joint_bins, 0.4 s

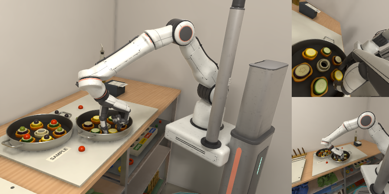R joints -69 33 90 -48 112 127, 294 424 51, 1 1 -100, -2 -100 -1, 28, tips 21 32 177, 21 101 178, 9 61 104, -14 57 93, -31 56 81. Torso joints 530. Base. Camera -501 1053 599, 65 -68 -35, -70 -71 8

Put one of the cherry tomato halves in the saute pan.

128 124 126 124 136 122 53 128 128 128 128 128 128 128 128 129 128 128 128 128 128 130 128 128 128 128
